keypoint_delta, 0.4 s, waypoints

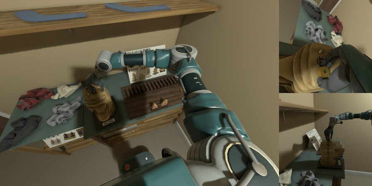R -254 446 354, 2 100 0, -100 2 7, 30, tips 15 24 124, 23 69 125, 6 69 125, -10 39 64, -22 39 58. Base. Head -20 53. Camera 719, 0 80 59, 100 0 0

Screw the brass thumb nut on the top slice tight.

R501498501484501529514501474t500504500i500497501m501496501r500501503l500500501 B500500500 E500500
